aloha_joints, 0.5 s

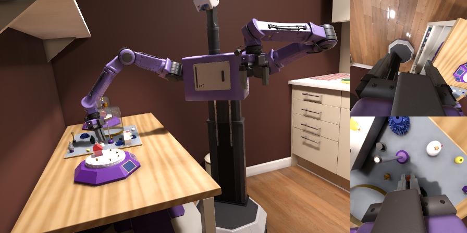R joints 129 38 -33 80 36 -60 -133, 397 -586 31, 2 23 -97, 100 -7 0, 11. L joints 149 68 57 128 79 120 -121, 361 250 303, 0 0 -100, 71 -71 0, 94. Torso joints 758. Base. Camera 1424 390 459, -87 -42 -24, -41 91 -10
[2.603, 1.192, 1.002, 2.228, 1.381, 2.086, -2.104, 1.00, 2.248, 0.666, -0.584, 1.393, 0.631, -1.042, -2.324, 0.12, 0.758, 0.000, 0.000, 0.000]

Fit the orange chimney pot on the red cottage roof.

[2.602, 1.192, 1.002, 2.228, 1.381, 2.085, -2.103, 1.00, 2.251, 0.527, -0.536, 1.312, 0.691, -1.189, -2.125, 0.00, 0.758, 0.000, 0.000, 0.000]
